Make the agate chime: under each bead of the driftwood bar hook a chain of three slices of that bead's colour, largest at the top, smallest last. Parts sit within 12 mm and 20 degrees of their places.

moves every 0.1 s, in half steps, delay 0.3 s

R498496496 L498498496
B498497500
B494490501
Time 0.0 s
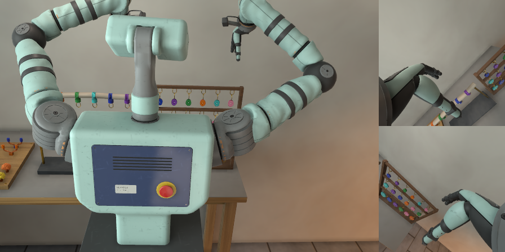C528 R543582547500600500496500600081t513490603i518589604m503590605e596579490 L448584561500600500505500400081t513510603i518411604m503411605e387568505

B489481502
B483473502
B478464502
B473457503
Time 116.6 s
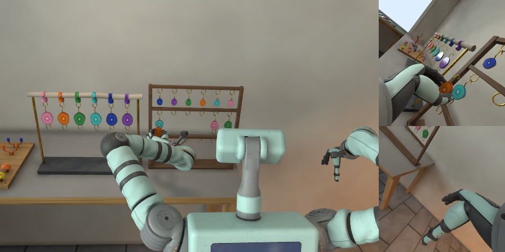C528 R631669506500600500492500600081t513490603i518589604m503590605e662633415 L474672565493500600600500507027t513481604i518443605m504441605e446645487

L397510490e456508446
L396510489e463504447
L397510490
L397510490t501486497
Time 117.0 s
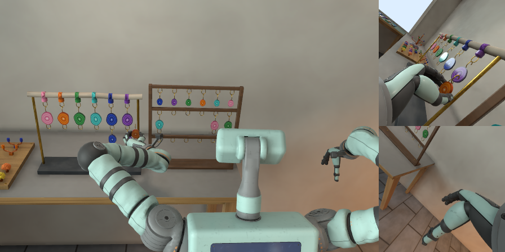C528 R631669506500600500492500600081t513490603i518589604m503590605e662633415 L451675564492500600600500508027t513481604i518443605m504441605e432647474

L397510490
L398510488
L398510488
L399508490
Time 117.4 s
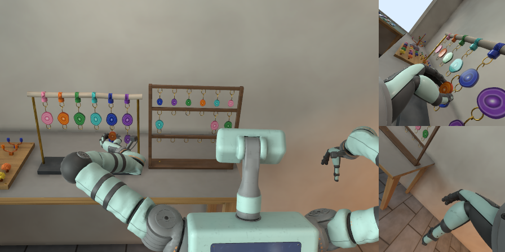C528 R631669506500600500492500600081t513490603i518589604m503590605e662633415 L427678562492500600600500508027t513481604i518443605m504441605e424649462

L399510490
L406510495
L415506499
L431504505e499516512
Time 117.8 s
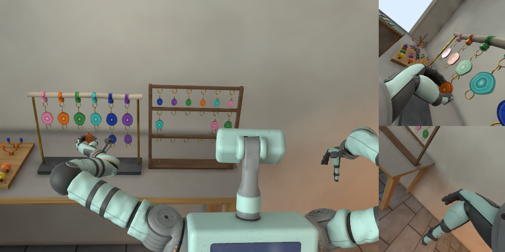C528 R631669506500600500492500600081t513490603i518589604m503590605e662633415 L404681560492500600600500508027t513481604i518443605m504441605e420652454

L452502510
L472500516
L486496516
L495496509
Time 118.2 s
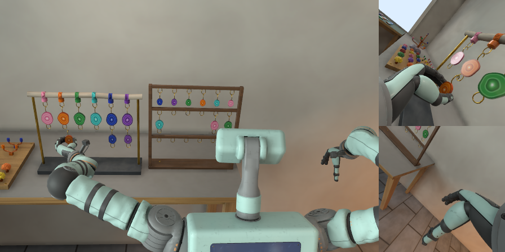C528 R631669506500600500492500600081t513490603i518589604m503590605e662633415 L385684560492500600600501508027t513481604i518443605m504441605e419655453

hold
hold
hold
hold
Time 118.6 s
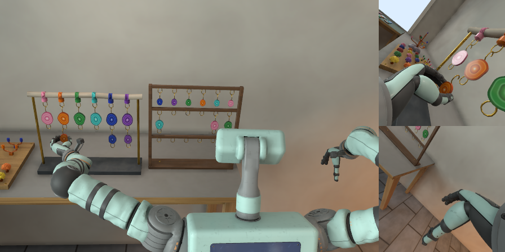C528 R631669506500600500492500600081t513490603i518589604m503590605e662633415 L380684564492500600600500508027t513481604i518443605m504441605e420656457

L504496498
L504496500
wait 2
L501496506499502498500
L500496513
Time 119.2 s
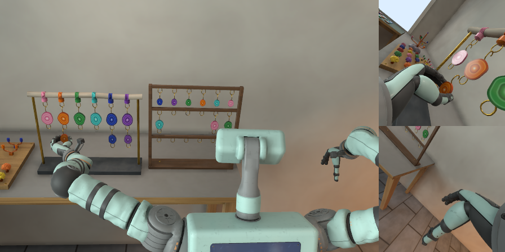C528 R631669506500600500492500600081t513490603i518589604m503590605e662633415 L381684564492500600600500508027t513481604i518443605m504441605e420656457

L501494515t502486497i499507499
L501496515
L500498513
L500500509
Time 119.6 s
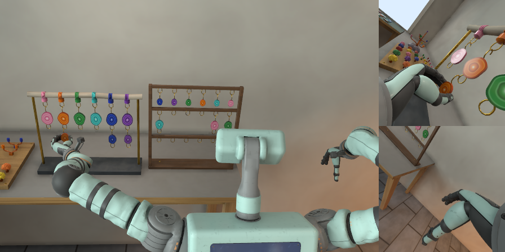C528 R631669506500600500492500600081t513490603i518589604m503590605e662633415 L381684566493500600600499507027t513481604i518443605m504441605e420657458

L502504504
L502510499
L501508497
L501504497
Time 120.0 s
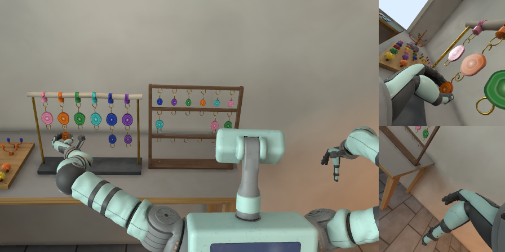C528 R631669506500600500492500600081t513490603i518589604m503590605e662633415 L380685569493500600600499507027t514481604i518442606m504441605e422657462

hold
hold
hold
hold
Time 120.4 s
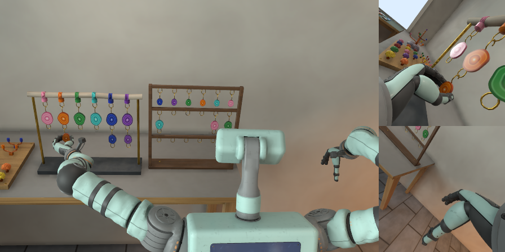C528 R631669506500600500492500600081t513490603i518589604m503590605e662633415 L381687569493500600600499507027t514481604i518442606m504441605e422658463

Lt500490498i500506499m500505499
Lt500497500i500502500m500502500
Lt500501500i500499500m500499500
Lt500501500i500499500m500499500
Lt500501500i500498500m500498500
L501496497t500502500i500497500m500497500
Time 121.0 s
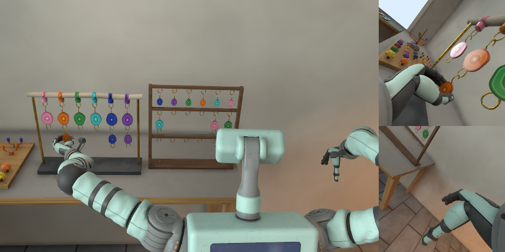C528 R631669506500600500492500600081t513490603i518589604m503590605e662633415 L381687569493500600600499507028t514482605i518442606m503441606e422658463

Lt500505500i500493500m500495500
Lt499504500
Li500497500
Li500499499m500499499
hold
